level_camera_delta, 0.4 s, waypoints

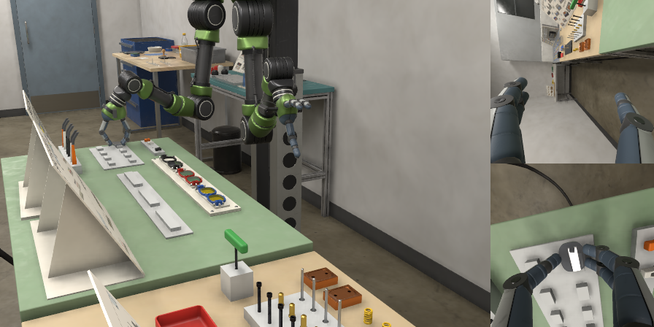R -504 523 1992, 0 100 0, 95 0 32, 32, tips 0 -25 145, 12 23 147, -12 25 147. L 140 343 1397, 23 31 -92, -8 95 30, 126, tips 0 75 145, 12 -74 147, -12 -74 147. Base. Camera 1429, -1 30 95, 100 2 0

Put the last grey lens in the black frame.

R515478486500500500486t500510498i500493498m500492498 L500500500i500500500m500500500 B500500500
